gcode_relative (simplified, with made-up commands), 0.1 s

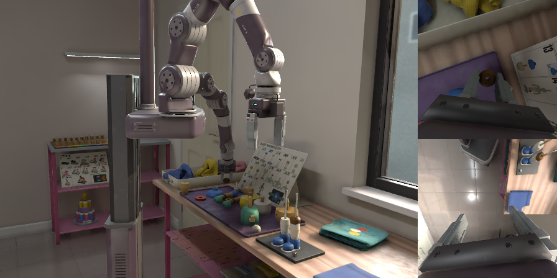R 303 -393 441, 0 0 -100, 81 58 0, 94. L 304 626 69, 4 41 -91, 100 -9 0, 36. Base. Camera 92 -1397 606, 5 99 -15, 100 -5 1

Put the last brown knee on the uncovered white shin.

T1 G91 G1 X0.0 Y-0.3 Z-0.1
T2 G91 G1 X0.4 Y-26.2 Z8.9 A-0.1 B-0.2 C5.3 S25.8
